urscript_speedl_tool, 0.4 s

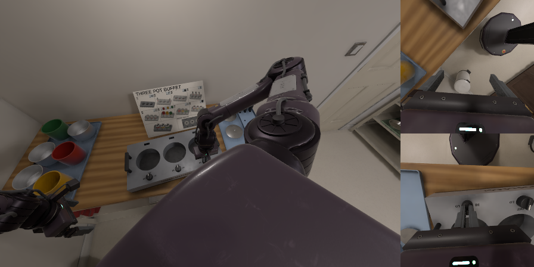R 27 653 290, 1 100 0, -96 1 -30, 7. L -415 546 28, 1 100 0, 76 0 -64, 110. Base. Head -49 55. Camera 761, 0 82 57, 100 0 0

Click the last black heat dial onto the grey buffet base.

speedl(in_tool([-0.001, 0.000, 0.011, 0.00, 0.00, 0.00]), a=5) # right
rq_move(255) # right
speedl(in_tool([0.000, 0.000, 0.000, 0.00, 0.00, 0.00]), a=5) # left
rq_move(0) # left
set_base([0.000, 0.000, 0.000])
set_head([0.00, 0.00])
